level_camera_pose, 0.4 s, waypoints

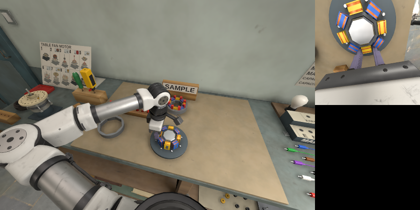R 2 493 347, -1 100 1, -24 0 -97, 30. Base. Head 14 43. Camera 552, 0 68 74, 100 0 0
R500623337499600501476500403030 B500500500 E500500

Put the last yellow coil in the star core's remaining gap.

R501622337499600501475500403029
